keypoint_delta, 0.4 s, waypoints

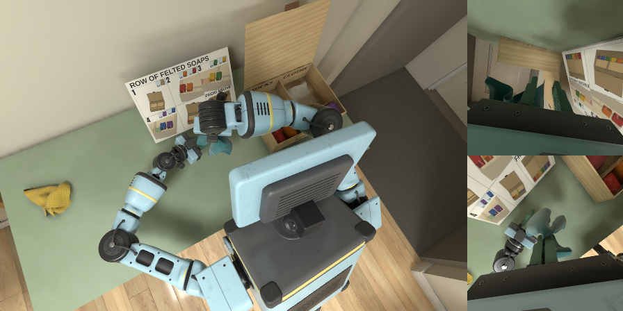R 10 749 314, 4 98 20, 100 -3 -5, 2. L -15 930 367, 75 28 60, -63 -1 78, 30. Base. Camera 1868, 10 95 30, 99 -10 0

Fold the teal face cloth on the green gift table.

R500498500504500500495501500 L508501505499500500499500500 B500500500
